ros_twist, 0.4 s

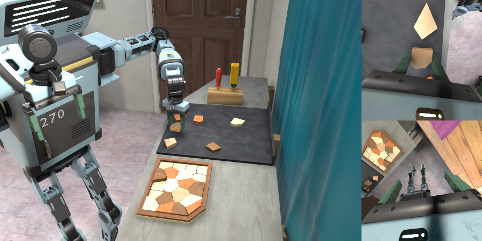R 398 -167 447, 0 0 -100, 0 -100 0, 110. L 270 418 75, 1 -1 -100, -99 -16 -1, 53. Base. Camera 1050 -467 877, -54 63 -55, 77 63 -3

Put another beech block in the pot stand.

right_twist: {linear: {x: 0.000, y: 0.000, z: 0.000}, angular: {x: 0.00, y: 0.00, z: 0.00}}
right_gripper: {position: 0.110}
left_twist: {linear: {x: 0.234, y: -0.150, z: 0.001}, angular: {x: -0.01, y: 0.01, z: 1.59}}
left_gripper: {position: 0.048}
cmd_vel: {linear: {x: 0.000, y: 0.000}, angular: {z: 0.000}}
